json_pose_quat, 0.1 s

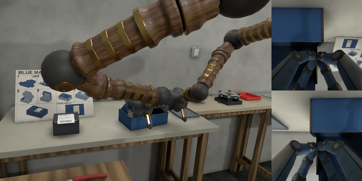R 668 -55 114, 89 0 -46, 33 70 63, 4, tips 0 -11 178, 12 0 178, 0 12 178, -11 -1 179. L 668 158 114, 89 0 -46, -33 70 -63, 4, tips 0 12 178, 12 0 179, 0 -12 178, -11 1 178. Base. Camera -192 643 457, 84 -49 -24, -50 -87 5
{"right": {"position": [0.668, -0.055, 0.114], "rotation": [0.477, 0.332, 0.788, 0.201], "gripper": 0.004, "thumb": [0.000, -0.011, 0.178], "index": [0.012, 0.000, 0.178], "middle": [0.000, 0.012, 0.178], "ring": [-0.011, -0.001, 0.179]}, "left": {"position": [0.668, 0.158, 0.114], "rotation": [0.477, -0.329, 0.790, -0.201], "gripper": 0.004, "thumb": [0.000, 0.012, 0.178], "index": [0.012, 0.000, 0.179], "middle": [0.000, -0.012, 0.178], "ring": [-0.011, 0.001, 0.178]}, "base": [0.000, 0.000, 0.000]}

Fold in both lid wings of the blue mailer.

{"right": {"position": [0.667, -0.057, 0.112], "rotation": [0.483, 0.324, 0.789, 0.199], "gripper": 0.000, "thumb": [0.000, 0.003, 0.169], "index": [-0.007, -0.002, 0.166], "middle": [-0.005, -0.007, 0.166], "ring": [0.010, 0.002, 0.165]}, "left": {"position": [0.668, 0.157, 0.114], "rotation": [0.480, -0.321, 0.791, -0.202], "gripper": 0.000, "thumb": [0.001, -0.003, 0.169], "index": [-0.010, 0.004, 0.165], "middle": [-0.003, 0.007, 0.166], "ring": [0.010, 0.000, 0.164]}}
